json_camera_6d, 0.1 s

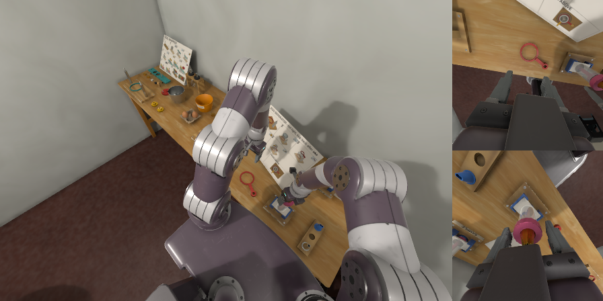R 288 231 770, 0 56 83, -98 18 -12, 72. L 123 24 808, 0 56 83, 70 59 -40, 62. Base. Camera 1733, 0 -56 -83
{"right": {"position": [0.288, 0.231, 0.770], "rotation": [0.214, 0.808, -0.549, -0.977, 0.179, -0.117], "gripper": 0.072}, "left": {"position": [0.123, 0.024, 0.808], "rotation": [0.710, -0.583, 0.395, 0.704, 0.586, -0.402], "gripper": 0.062}, "base": [0.000, 0.000, 0.000]}

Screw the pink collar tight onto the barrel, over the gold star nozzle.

{"right": {"position": [0.289, 0.231, 0.770], "rotation": [0.660, 0.618, -0.426, -0.751, 0.541, -0.378], "gripper": 0.072}, "left": {"position": [0.123, 0.024, 0.808], "rotation": [0.710, -0.583, 0.395, 0.704, 0.586, -0.402], "gripper": 0.062}, "base": [0.000, 0.000, 0.000]}
